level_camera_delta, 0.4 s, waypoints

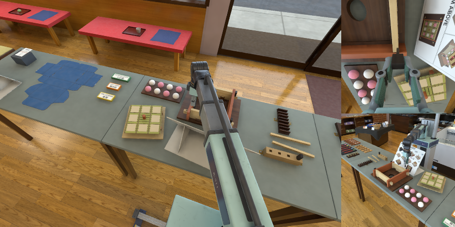R 133 710 629, 0 100 0, -34 0 -94, 21. Base. Camera 886, 0 79 61, 100 0 0

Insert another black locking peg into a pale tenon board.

R459536522500500501479 B500500500
